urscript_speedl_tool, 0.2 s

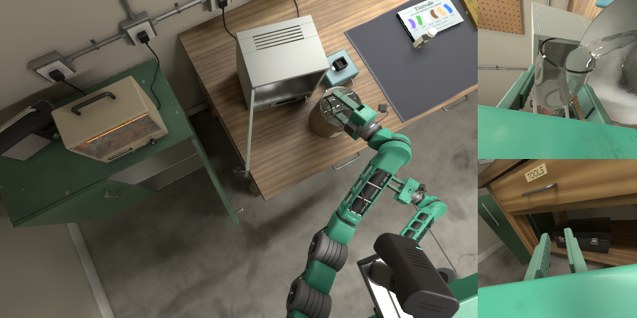R 670 1212 139, -83 5 56, 56 0 83, 26. L 310 820 347, -60 27 75, 10 96 -27, 67. Base. Camera 1435, 0 98 18, 100 0 0

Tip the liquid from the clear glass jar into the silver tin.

speedl(in_tool([0.000, 0.000, 0.000, 0.00, 0.00, 0.00]), a=5) # right
rq_move(192) # right
speedl(in_tool([0.004, -0.018, 0.000, -0.01, -0.01, 0.54]), a=5) # left
rq_move(114) # left
set_base([0.000, 0.000, 0.00])
